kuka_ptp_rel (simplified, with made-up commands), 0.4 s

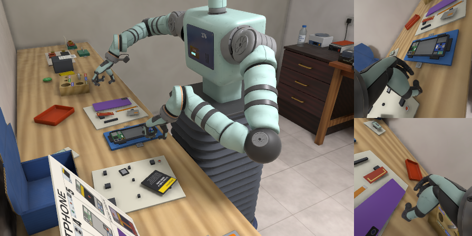R joints 7 79 -15 134 66 -77 76, 389 -329 101, -1 0 -100, 100 0 -1, 25, tips 13 13 91, 14 64 92, 5 37 62. L joints 28 52 -51 139 52 -86 71, 325 109 43, -3 -4 -100, -83 56 0, 8, tips 15 -24 90, 15 -54 91, 5 -36 61. Torso joints 289. Base. Camera 625 878 585, -39 -78 -49, -89 45 -1

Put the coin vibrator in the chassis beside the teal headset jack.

R: PTP_REL {A1 0.21, A2 -0.06, A3 -0.12, A4 -0.03, A5 0.09, A6 -0.16, A7 0.05}
R: GRIP(24.6)
L: PTP_REL {A1 2.33, A2 15.95, A3 0.23, A4 -6.45, A5 14.99, A6 27.34, A7 -39.57}
L: GRIP(9.1)
